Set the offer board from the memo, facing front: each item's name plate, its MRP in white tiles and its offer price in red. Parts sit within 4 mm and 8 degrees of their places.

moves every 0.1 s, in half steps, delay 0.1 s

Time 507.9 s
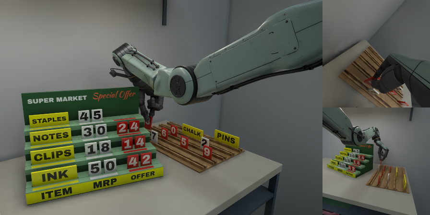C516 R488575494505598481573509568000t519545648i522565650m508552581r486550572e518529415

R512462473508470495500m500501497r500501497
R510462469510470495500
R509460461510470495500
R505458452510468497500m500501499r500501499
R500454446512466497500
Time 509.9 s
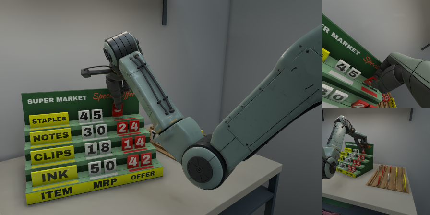C516 R463553458505595530473472592000t519545648i522565650m508554576r486552568e525563377

hold
R502502500498500500500
R502504496498500498500
R500504498494500496500
R498506502490500495500
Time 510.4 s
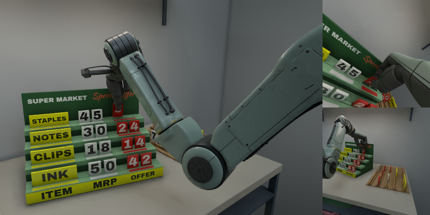C516 R463554457505596529473474593000t519545648i522565650m508554576r486552568e525563377

R498506504
R500510502
R500510500
R500510502502500500500t503513495i502487495
R498510502504500502500
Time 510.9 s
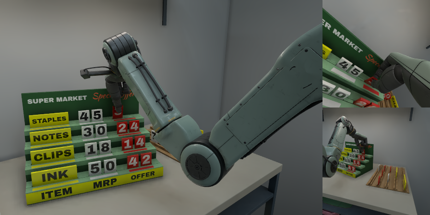C516 R462556458507596525473477594000t519545648i522565650m508554576r486552568e525562379

R498510502506500502500
R500508502506500502500
hold
hold
hold
